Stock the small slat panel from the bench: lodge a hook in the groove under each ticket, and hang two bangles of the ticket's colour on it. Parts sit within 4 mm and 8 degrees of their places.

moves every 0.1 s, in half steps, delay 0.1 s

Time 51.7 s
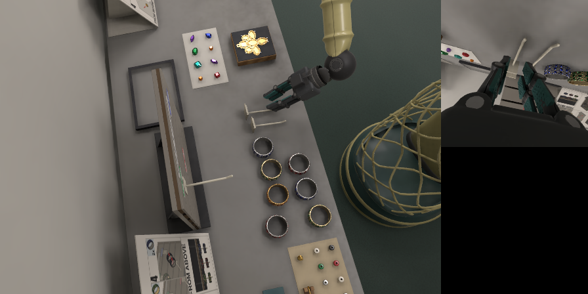C570 R530747376420558485518500402028e572653486

R482526493495498528500
R489526494497498520500e493538482
R494526497499500510500
R497516497
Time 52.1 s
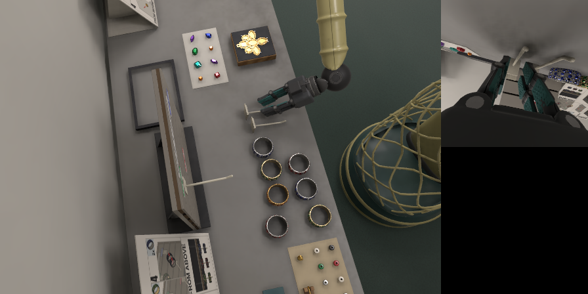C570 R526752375412544483518500402028e571658483

R499504499
hold
R503500500500500500472
hold
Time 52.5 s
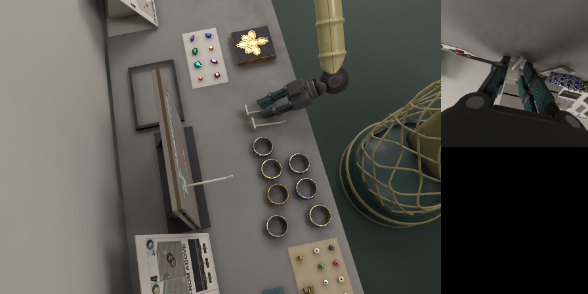C570 R526755375411542483518500402028e570660482

hold
hold
hold
hold
hold
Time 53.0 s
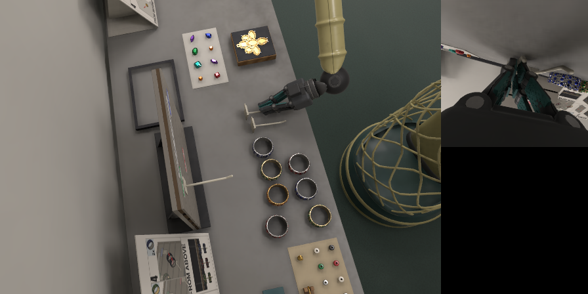C570 R526755375411542483518500402004e570660482

hold
R497474494501500496500
R494448489504502490500
R487430476507506482500
R481426462511510472500e483446480
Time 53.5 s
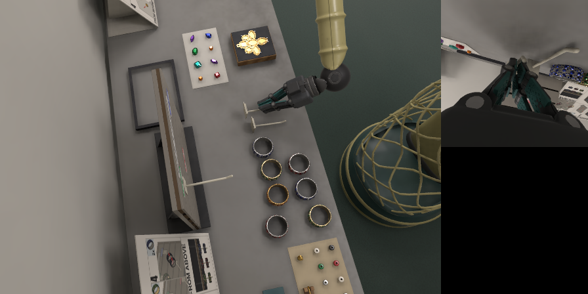C570 R525748374413547485517501402004e570656482

R473426448514510469500e471438458
R468432441514508466500e465438444
R464438434514508466500
R461442431512506465500
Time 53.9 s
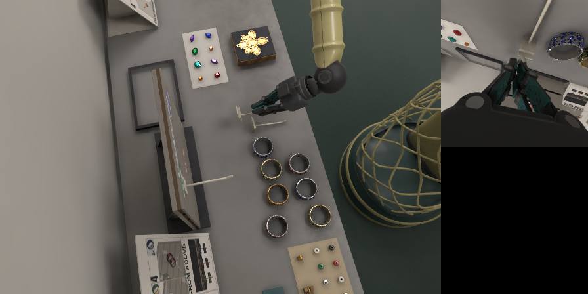C570 R518732361428569497511507401004e563641471

R457448427511502466500
R454450424508500466500e472458425
R453456426507500465500e475468425
R448458427504500465500e478476428
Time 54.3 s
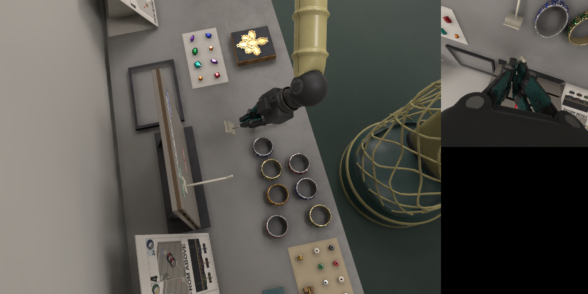C570 R508721345449586503513511401004e557631455

R445462427501498465500e479484427
R444466428500496463500e481494425
R441472434498496465500e482504424
R437478441495498468500
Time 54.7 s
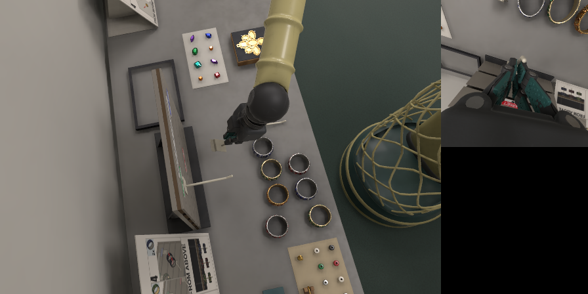C570 R496714331474597502517507402004e552630438

R443486455494498472500
R452490469496498479500
R466494483497500486500
R479498493499500493500
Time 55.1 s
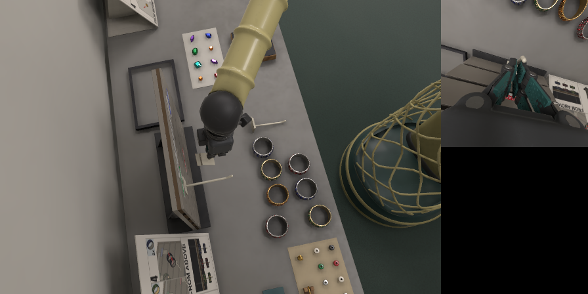C570 R485712323492600499519500402004e550633425

R490498496
R499498499500500500500
hold
hold
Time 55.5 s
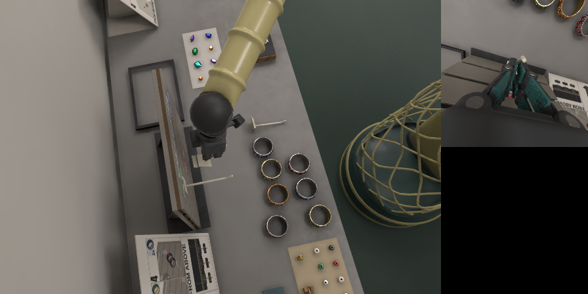C570 R484712323493600498519500402004e550633424

hold
hold
R500498500
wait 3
R489498497
R479498496501502501500
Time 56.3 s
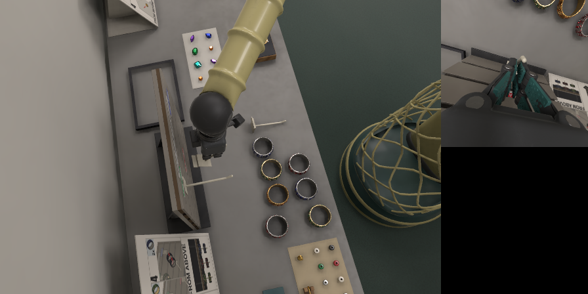C570 R483712323493600498519500402004e550633424

R476498496
R480500495
R484498496499500501500
R489498497
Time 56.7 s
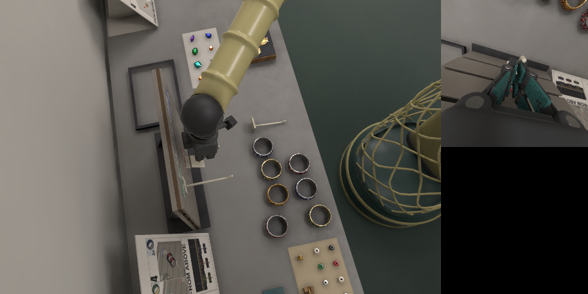C570 R478712322493600499518500402004e550634420

R490496499
R494494497
R496496499500500506500
R499500499499500513500
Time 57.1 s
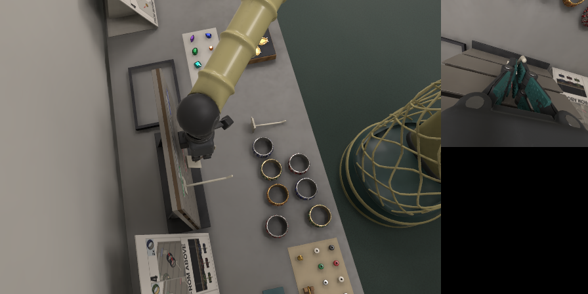C570 R477711322491600498518500402004e550634420

R504508501496500524500
R510512501493500533500
R511514503492500537500
R511518503493500535500e506498545
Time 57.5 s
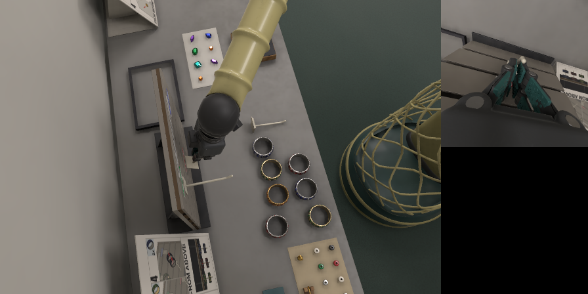C570 R478713322472596495518500402004e550632426

R510520501493500535500
R510520501493500535500
R508520500492498537500
R508522500492498537500
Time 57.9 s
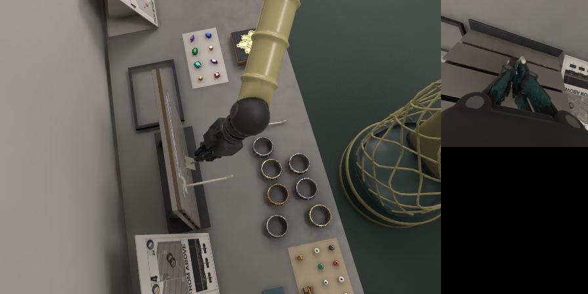C570 R480717322448585491518501402004e551632433

R507524501493500535500
R506524500493500535500e500532511
R504522499493500533500e500538511
R503518500495500528500
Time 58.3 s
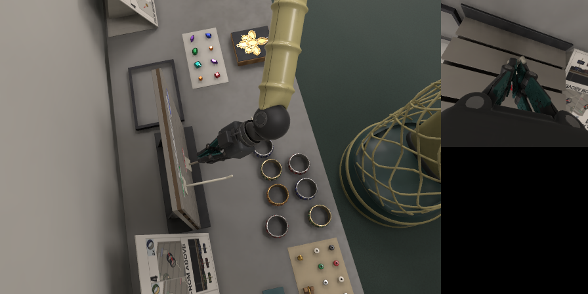C570 R481722323427567487518500402004e551636437

R501510499497500517500
hold
hold
hold
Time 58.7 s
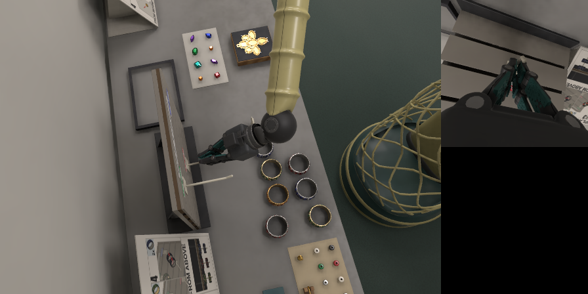C570 R481724322421559485518500402004e551640437

R500500500500500500524
hold
hold
hold
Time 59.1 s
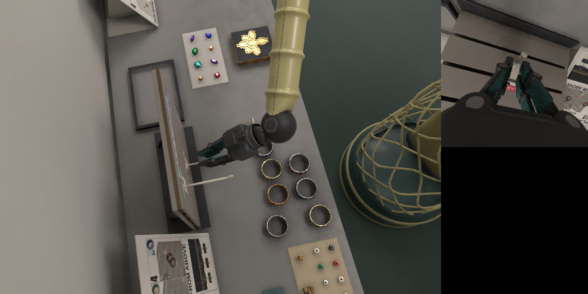C570 R481724323421559485518500402030e551640437

hold
hold
R518492504
R550480509
R577474516500500500520e507486532
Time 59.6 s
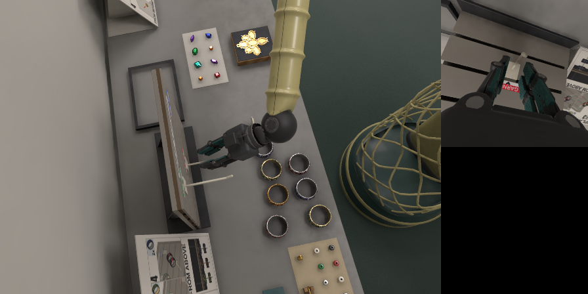C570 R482724323421559486518500402030e552640438

R592478526500500497500e510490544
R597492539501500496500e512494545
R591508553501500493500e516498558
R584520566501500493500e519502563
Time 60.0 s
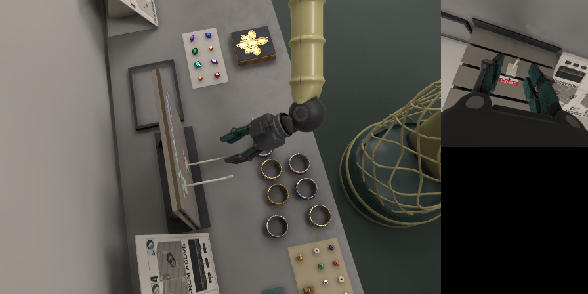C570 R503720330422561485519500402050e555637450

R581526571503502491500e521506565
R579526574503502491500e523508565
R577534576503500491500e528514569
R572538576501500493500e530520572
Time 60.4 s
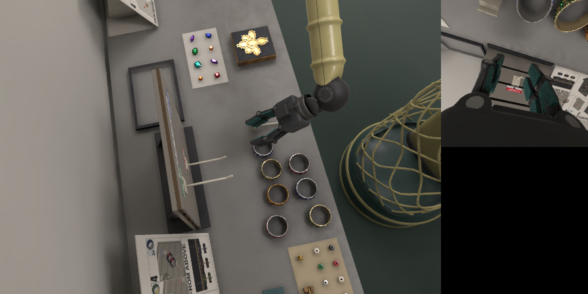C570 R520725345426565486518500402050e560639464

R569544576501500493500e532524568
R563552567501500493500e526522556
R550554555501500493500e523524542
R534550536501500493500
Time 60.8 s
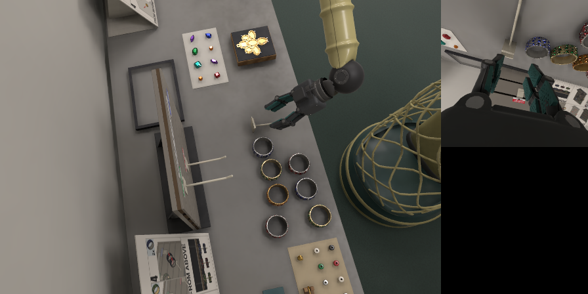C570 R534735360429569486519499402050e566644477

R517544520
R506524506
R503512500
hold
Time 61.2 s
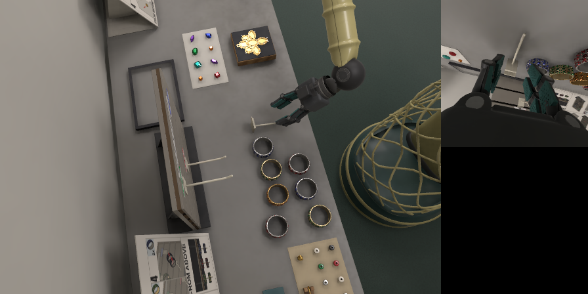C570 R537742364430571486519499402050e567647478

hold
hold
hold
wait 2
R494508500499502510478
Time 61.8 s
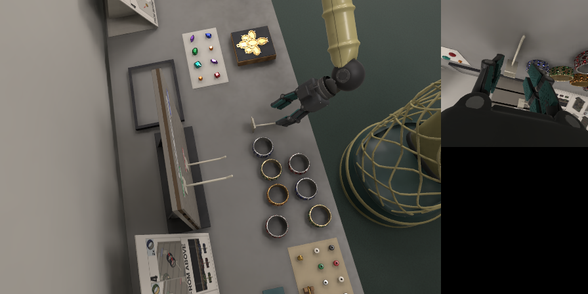C570 R537743364431571487518500402050e566647478

R487520499497502520500
R482528496496500530500
R479530496495500534500e493550479
R483530495493500533500e496556479
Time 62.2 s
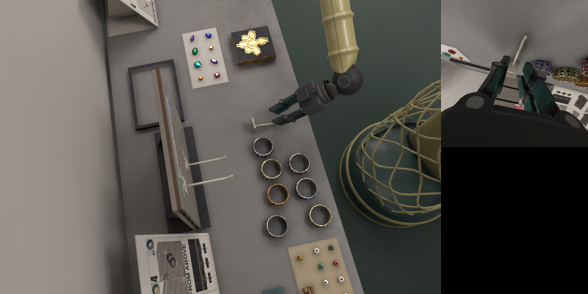C570 R534746364422561486518500402028e565652475

R487528496493500530500
R491526497496500521500
R496526499
R500516500
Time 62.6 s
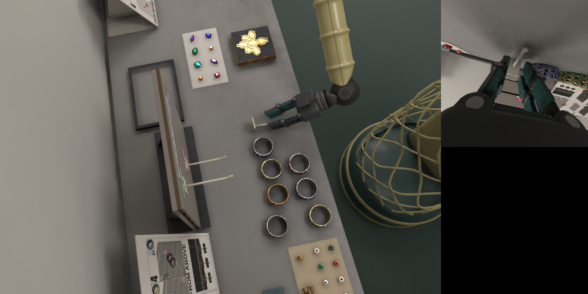C570 R531752363411544484517500402028e564661470

hold
hold
R500498497500500500472
hold
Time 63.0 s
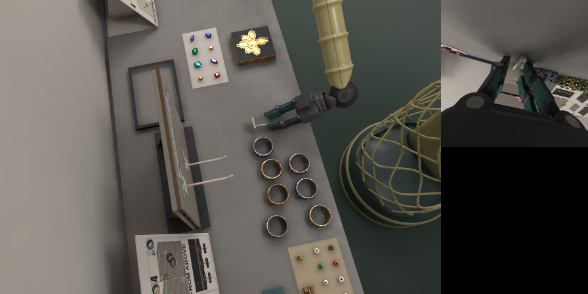C570 R531755363411543484517500402028e564663469

hold
hold
hold
hold
R499476499500500497500
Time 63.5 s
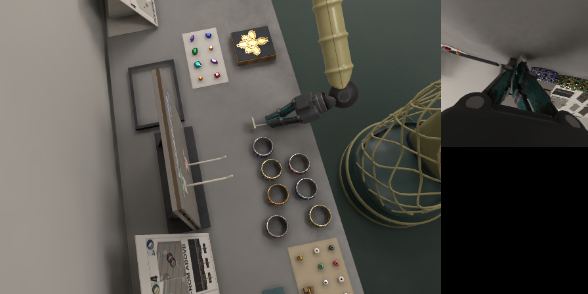C570 R531754363411543484517500402004e564662469

R494448497501500493500
R487424496504500484500e507442530
R480410492505500474500e510428532
R472402489505500469500e512422528
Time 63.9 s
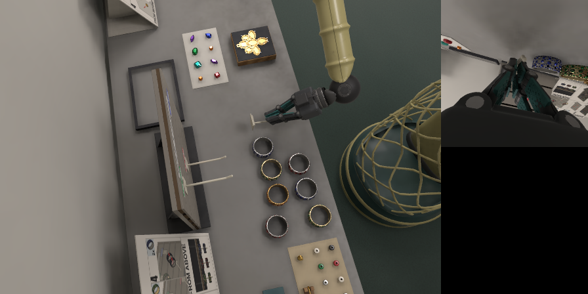C570 R529743363415550485517500402004e565651474

R465402488507500467500
R459404485507500467500
R455406484505500469500e506426503
R453408482505500469500e504438499
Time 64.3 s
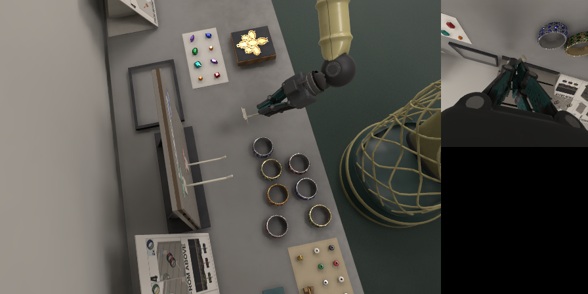C570 R521722360429569487518500402004e567634477

R450410482507500470500e500438489
R447410482507500470500e497438480
R446412481505500469500e494444472
R445414479507502467500e488456463
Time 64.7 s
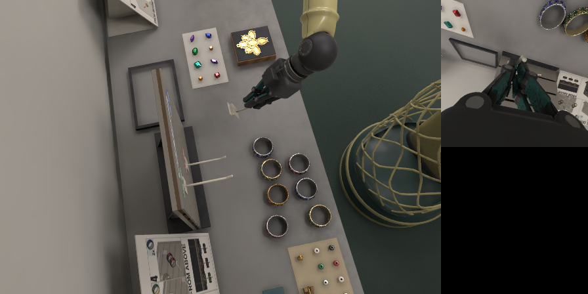C570 R510703356447584491518500402004e566622474

R440418481508502469500
R436422479507500470500
R433424480504500470500
R430432480507500470500
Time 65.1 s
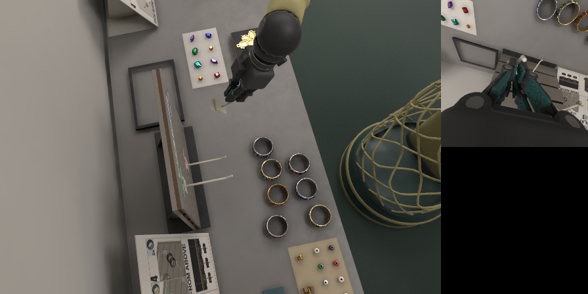C570 R497686352468595495518500402004e563614463

R429438478507500473500
R435456481505500477500
R445474485503502483500
R462486491503502489500
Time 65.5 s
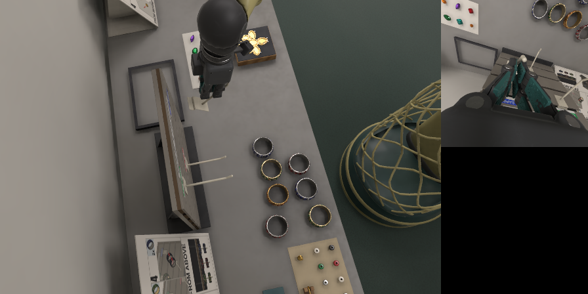C570 R484675349486599498518500402004e559611450

R476494496503500494500
hold
R499498499500500500500
hold
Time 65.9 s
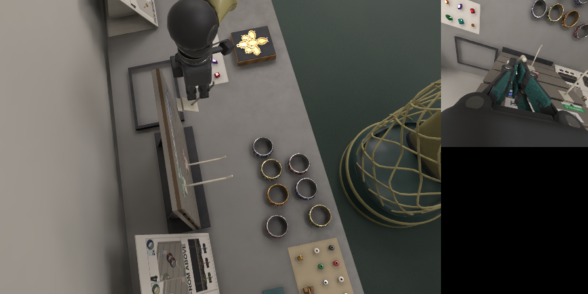C570 R478674348492600499518501402004e557612443

hold
hold
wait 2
R493500499
R484500496
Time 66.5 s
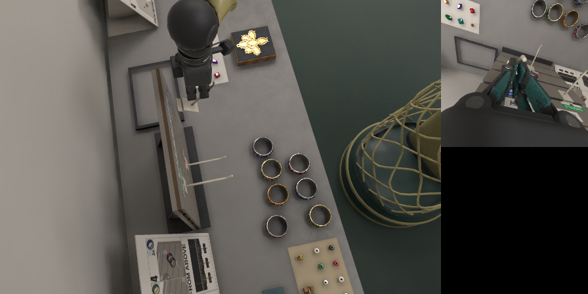C570 R478674348492600499518500402004e556612442

R480500495
R482498493
R487496496
R490496499
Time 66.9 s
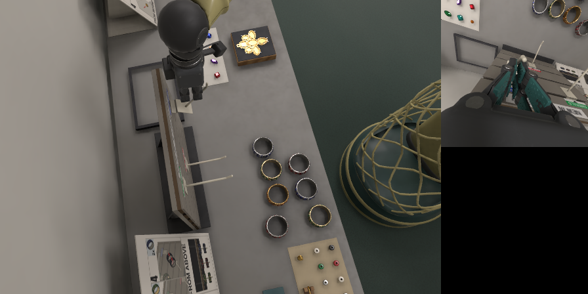C570 R474673347493600499518500402004e555612439

R491496497
R491496497
R496496499499500507500
R500500500497500514500
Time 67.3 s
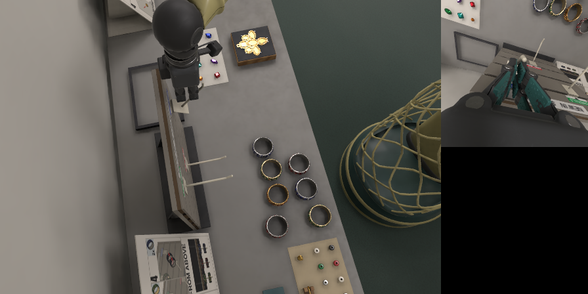C570 R472673346492600499518500402004e555612437

R504508501496500524500
R509512503495500531500e513502555
R513514501493498535500
R513516501492498537500
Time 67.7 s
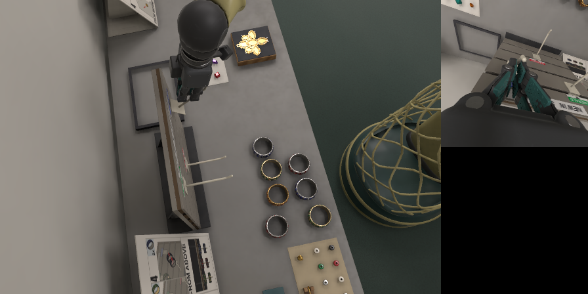C570 R473675347473596496518501402004e557612445

R511518500492500537500
R511520500492500534500
R510520498493500535500
R507522501492500537500
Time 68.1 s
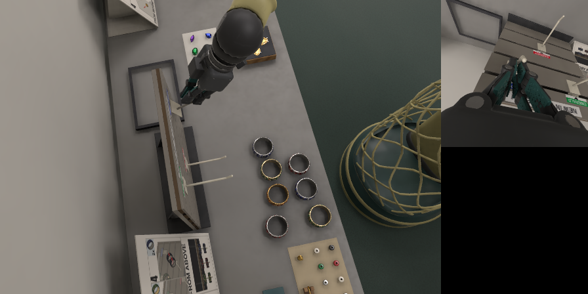C570 R475680347445583491518501402004e561613458

R506522500492498537500
R506522500493498535500e505528527
R506520500493500533500e502532521
R504520499495500528500
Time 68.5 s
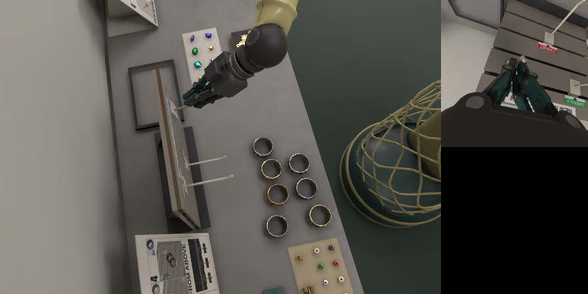C570 R476684347428568487518500402004e562616462

R501512499497500517500
hold
hold
hold
R501500499500500500524
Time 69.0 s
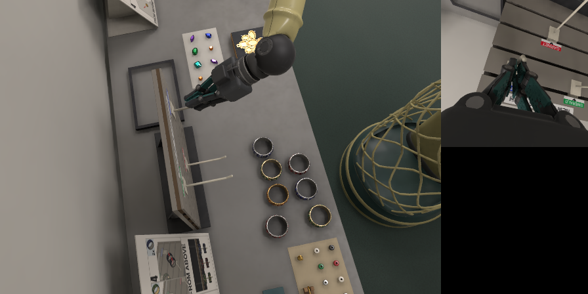C570 R476686347421560486518500402004e562620464

hold
hold
hold
R518492504
